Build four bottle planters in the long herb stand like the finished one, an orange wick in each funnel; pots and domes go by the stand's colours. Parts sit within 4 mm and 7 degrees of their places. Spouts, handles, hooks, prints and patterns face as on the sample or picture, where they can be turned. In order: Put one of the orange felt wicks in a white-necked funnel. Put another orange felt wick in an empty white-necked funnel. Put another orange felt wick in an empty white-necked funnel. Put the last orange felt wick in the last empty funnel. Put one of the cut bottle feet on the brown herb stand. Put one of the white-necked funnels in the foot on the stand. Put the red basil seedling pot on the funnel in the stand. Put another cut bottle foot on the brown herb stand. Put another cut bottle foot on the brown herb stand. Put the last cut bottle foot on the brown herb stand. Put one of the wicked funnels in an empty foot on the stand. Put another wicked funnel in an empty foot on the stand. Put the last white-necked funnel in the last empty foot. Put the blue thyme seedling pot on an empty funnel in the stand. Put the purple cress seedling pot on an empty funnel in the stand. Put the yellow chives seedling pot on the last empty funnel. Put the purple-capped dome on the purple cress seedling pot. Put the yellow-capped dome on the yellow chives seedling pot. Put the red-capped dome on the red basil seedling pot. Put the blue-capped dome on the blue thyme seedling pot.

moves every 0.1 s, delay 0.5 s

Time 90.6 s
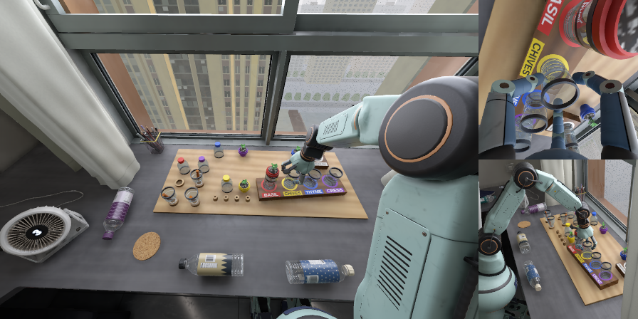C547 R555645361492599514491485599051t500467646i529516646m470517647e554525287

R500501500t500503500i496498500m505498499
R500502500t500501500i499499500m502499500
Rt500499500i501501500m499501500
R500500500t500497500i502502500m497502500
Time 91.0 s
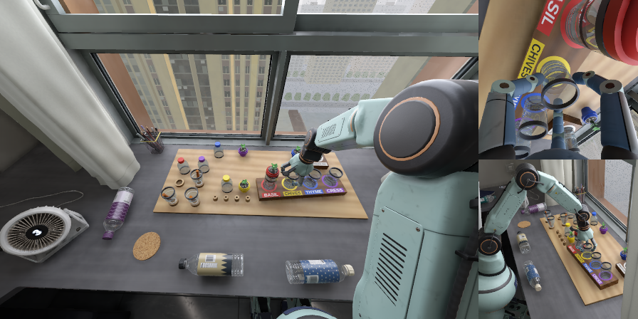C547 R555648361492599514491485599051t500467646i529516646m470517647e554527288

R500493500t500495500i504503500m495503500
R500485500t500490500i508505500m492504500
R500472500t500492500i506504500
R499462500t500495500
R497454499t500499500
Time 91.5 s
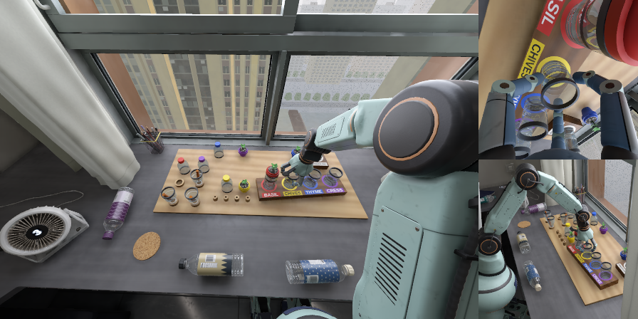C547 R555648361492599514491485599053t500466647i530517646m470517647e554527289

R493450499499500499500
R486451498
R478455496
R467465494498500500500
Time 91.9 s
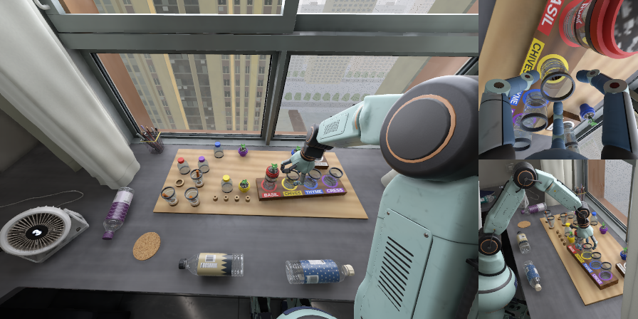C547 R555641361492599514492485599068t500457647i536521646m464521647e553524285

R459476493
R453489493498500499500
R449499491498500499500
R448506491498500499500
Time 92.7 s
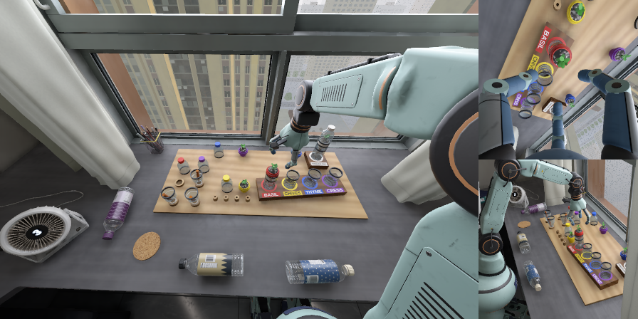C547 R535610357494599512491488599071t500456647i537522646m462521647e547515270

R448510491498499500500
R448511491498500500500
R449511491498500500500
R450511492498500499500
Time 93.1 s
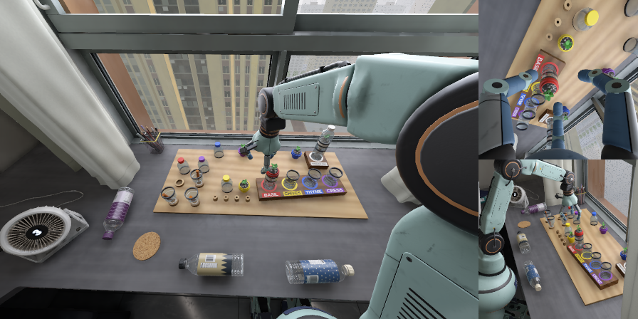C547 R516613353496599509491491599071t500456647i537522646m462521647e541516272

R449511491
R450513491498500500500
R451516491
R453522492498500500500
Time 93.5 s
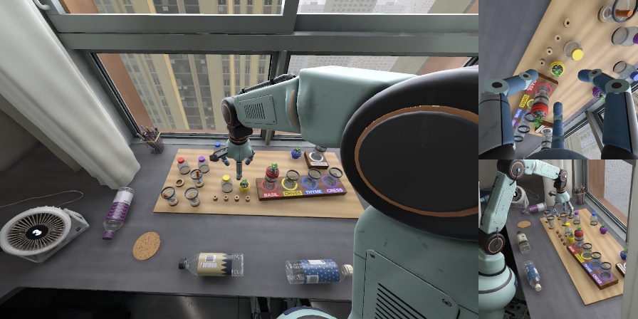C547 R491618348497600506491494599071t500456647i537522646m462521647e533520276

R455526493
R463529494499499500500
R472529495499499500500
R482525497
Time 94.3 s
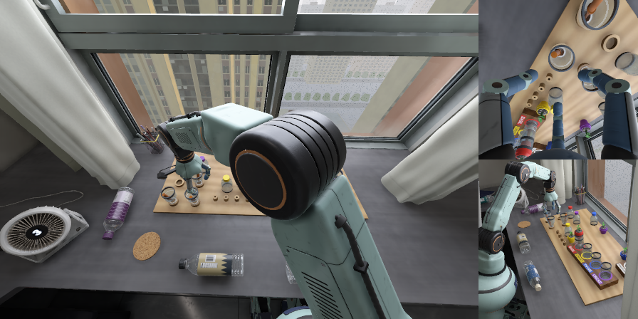C547 R450633340500600501490499600071t500456647i537522646m462521647e509536285

hold
R500507499
R500514497
R500518498
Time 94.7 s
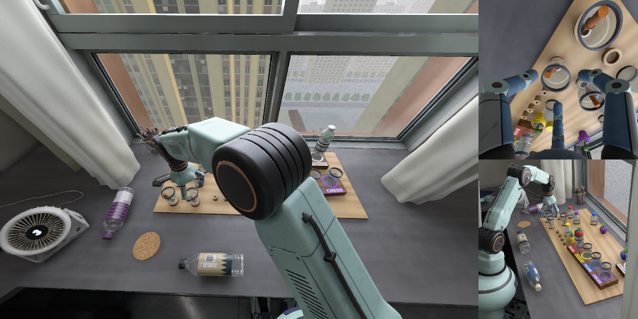C547 R445641339500600500490500599071t500456647i537522646m462521647e504541287

R500517499
R500511500
hold
hold
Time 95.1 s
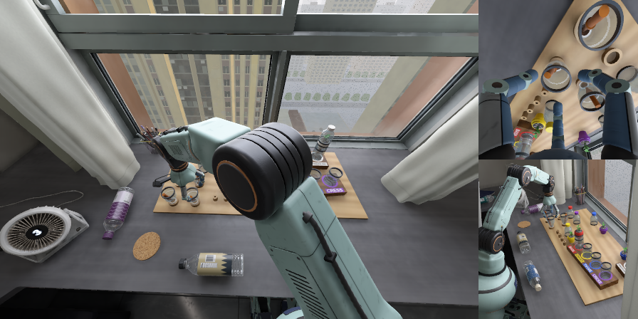C547 R445643339500600500490500600071t500456647i537522646m462521647e503541287

hold
Rt500512500i490494500m511494500
hold
Rt500508500i494496500m507497500
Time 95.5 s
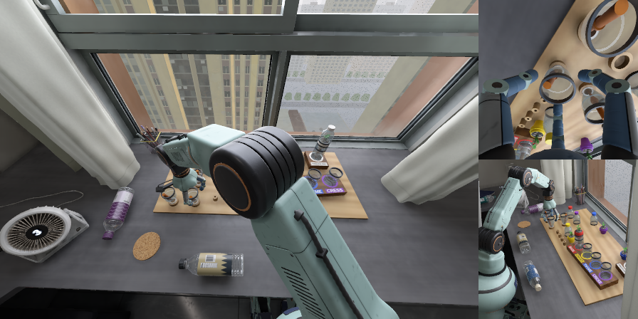C547 R445649338500600500490500600071t500456647i537522646m462521647e502544289

Rt500504499i495497499m505497499
Rt500504498i494497498m505497498
Rt500505498i493496498m507496498
R500496500t500505499
R500489500m506497499
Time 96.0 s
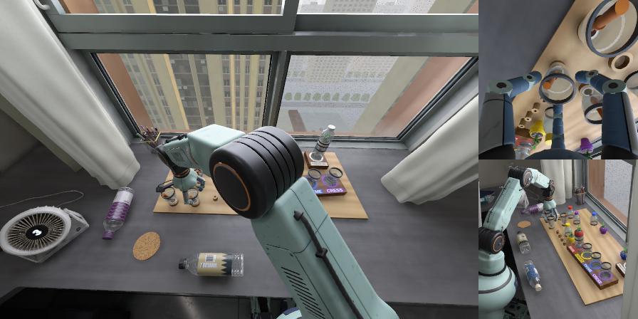C547 R445649338500600500490500600056t500465647i531518647m469518647e502544289

R500482500
R500477500
R501471500
R503463499
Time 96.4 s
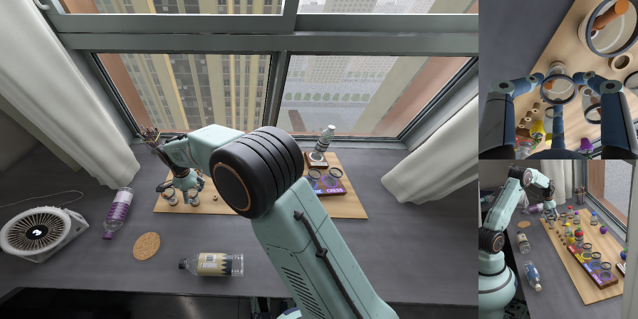C547 R445649338500600500490500600052t500467646i530517646m471517646e502544289

R512461497
R524466495
R537476494
R548485493
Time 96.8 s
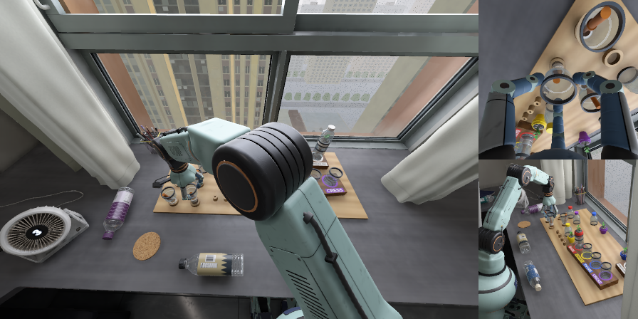C547 R445640338500600500490500600052t500467646i530517646m471517647e504541287

R553492493
R555494494
R556494495
R555494496
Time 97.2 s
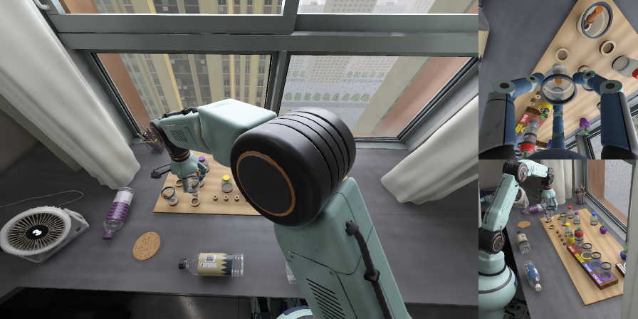C547 R452625337500600500490500599051t500467646i530517646m471517647e510533283

R555494498
R555495500
R555495501
R554494502
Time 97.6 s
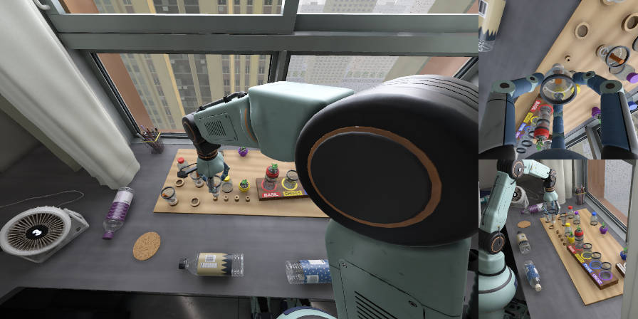C547 R475622335499600500490500599051t500467646i530517646m471517647e525522276

R555494503
R555494505
R555494507
R554494509
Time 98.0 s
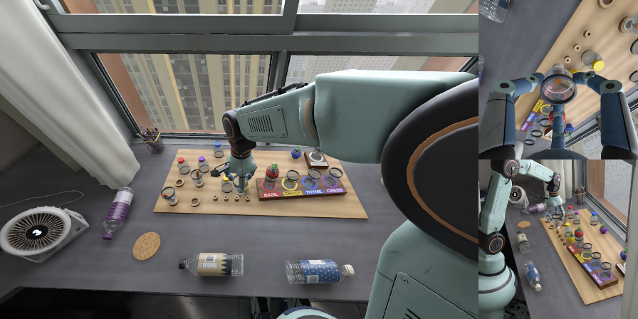C547 R496619334499600500490500600051t500467646i530517646m471517647e537515269

R555494510
R554494512
R553494514
R553495515
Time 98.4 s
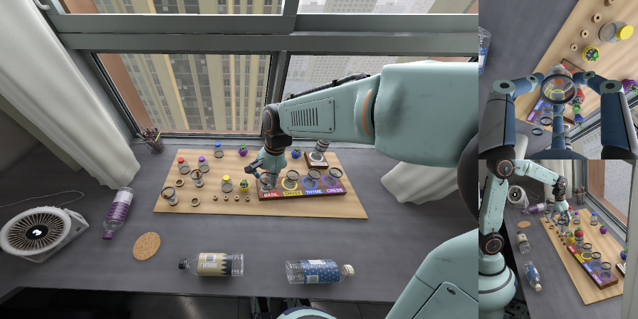C547 R523617336499600500490500600051t500467646i530517646m471517647e545512263

R553495516
R552494517
R552494519
R552495520
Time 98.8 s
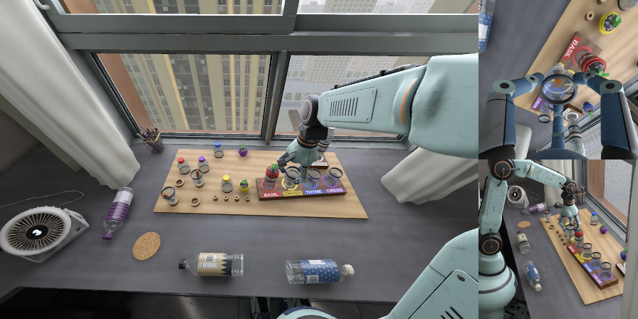C547 R546614341499600500490500600051t500467646i530517646m471517647e549512263

R551496521
R550497522
R548499523
R545503522
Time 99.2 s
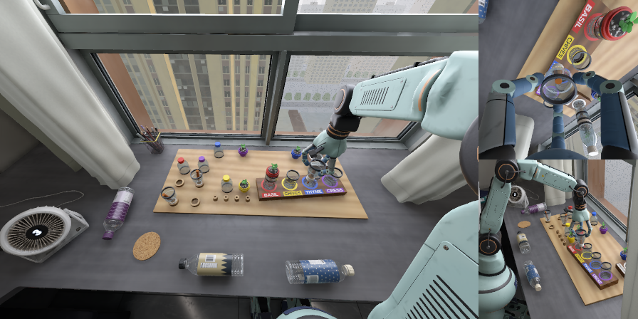C547 R569611349499600500490500600051t500467646i530517646m471517647e553514269

R535506518500500499500t500504499m506496498
R522509512
R511508506
R504504502
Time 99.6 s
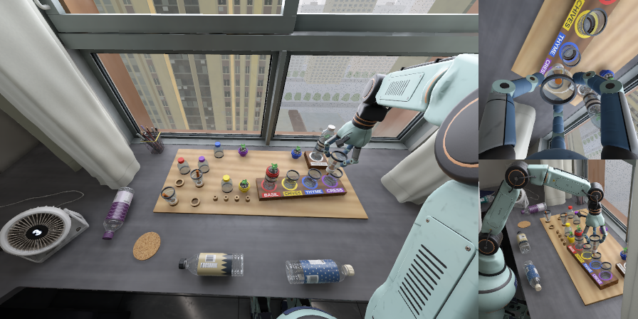C547 R591610358499600500490500600051t500467646i530517646m471517647e561521279

hold
R500500500
hold
R500504501
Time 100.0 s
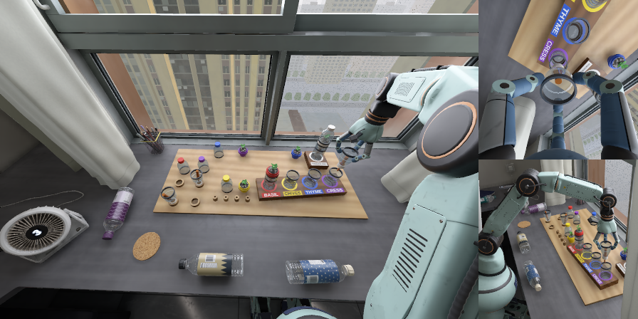C547 R604613365499600500490500599051t500467646i530517646m471516647e569529288

R500511501
R500523501
R500536501
R500540500
R500539500
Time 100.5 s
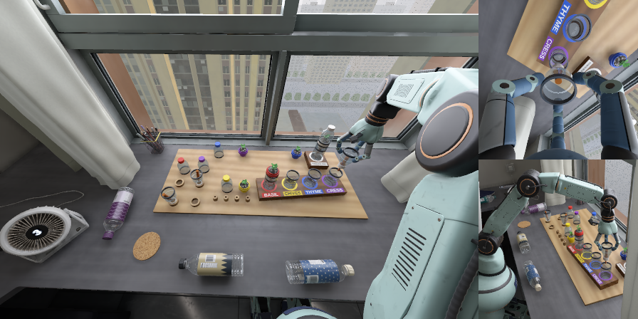C547 R605613365500600500490500599051t500467646i530517646m471516647e570529289

R500531500
R500524499
R500513500
R500505500
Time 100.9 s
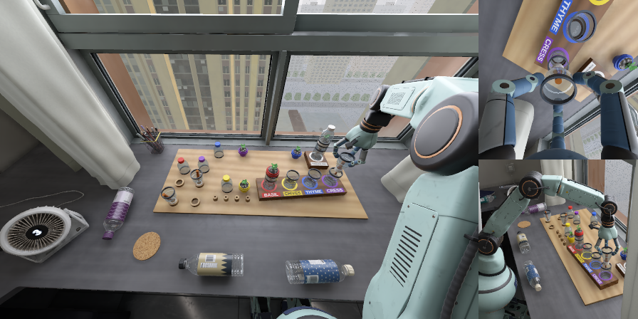C547 R605623366500600500490500600051t500467646i530517646m471516647e571532291

hold
hold
R500501500t500502499i497498499m503498499
Rt500501500i499500500m500500501
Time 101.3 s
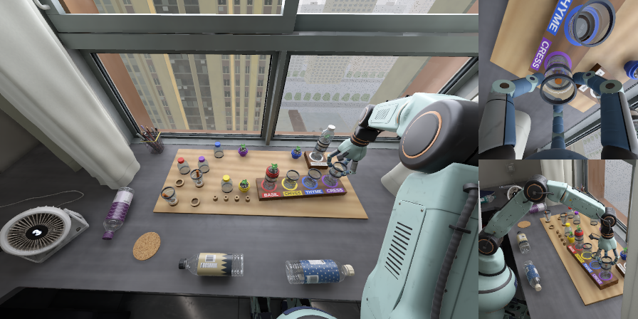C547 R605637366500600500490500600051t500467646i530517646m471516647e572536295

R500501500t500498500i502501500m498501500
R500500500t500496500i504502500m496502500
R500494500t500490500i509505500m492505499
R499484500i507504500
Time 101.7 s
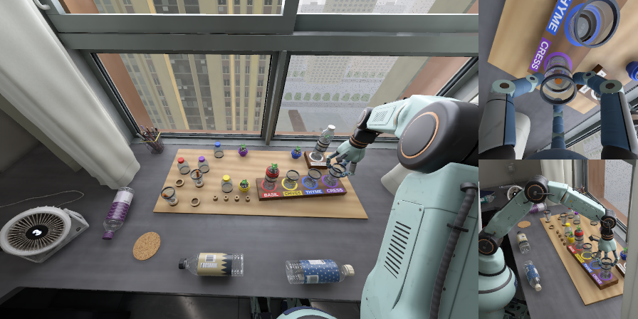C547 R605638366500600500490500600051t500467646i530517646m471516647e572536295

R497471499
R492462499t500498500
R482457498
R472459497
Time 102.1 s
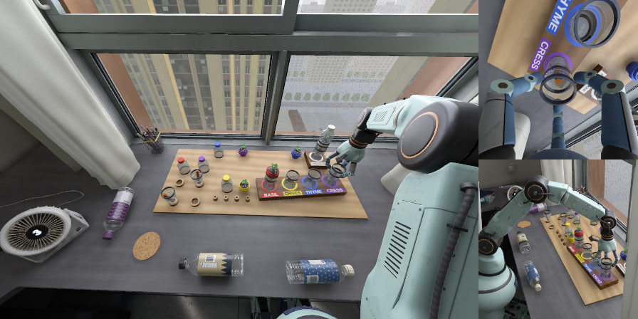C547 R605638366500600500490500600058t500463647i532518646m468518647e572536295

R461468495
R453478494
R449490494
R447497494
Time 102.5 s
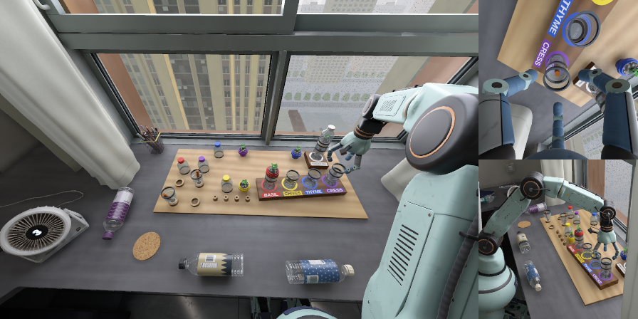C547 R602625365500600500490500600072t500456647i538522646m462522646e570532291

R446500494
R446501494
R447503493
R447503493
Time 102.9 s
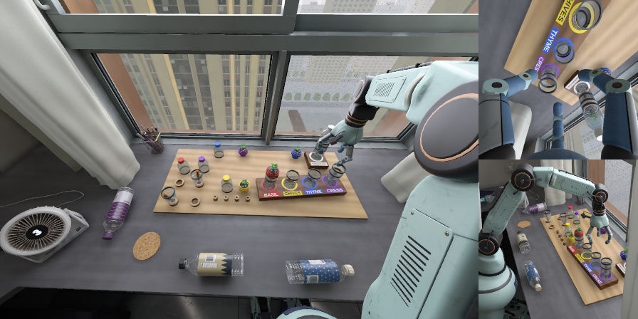C547 R585612363500600500490500600072t500456647i538522646m462522646e562524284

R447502494
R446502494
R447503494
R446503493
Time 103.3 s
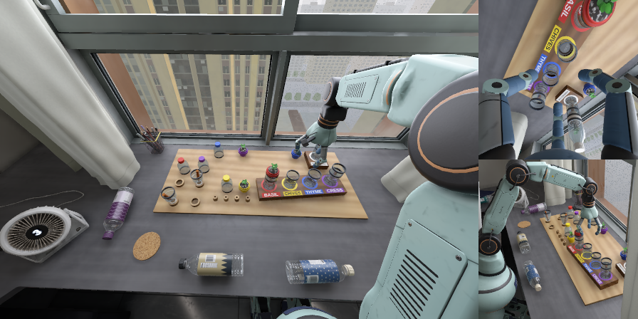C547 R564612360501600500490500600072t500456647i538522646m462522646e554520279

R446502493
R447502494
R447503494
R447503494
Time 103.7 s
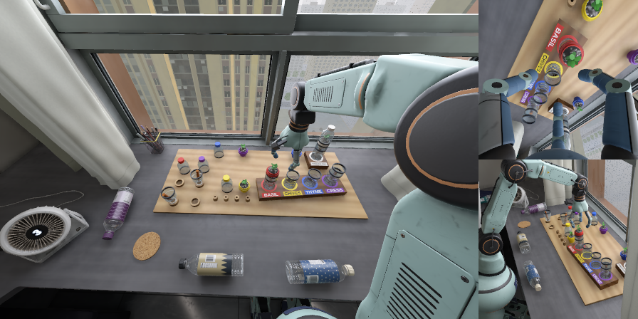C547 R538614357501600500490500600072t500456647i538522646m462522646e547518276

R447502494
R447502493
R447502493
R447503494
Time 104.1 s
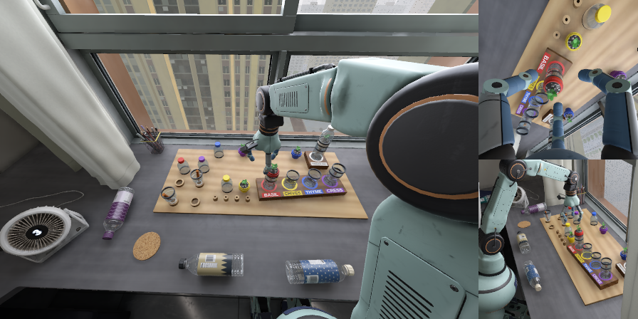C547 R515615353501600500490500600072t500456647i538522646m462522646e541519277

R447503494
R447503493
R446502493
R446502494
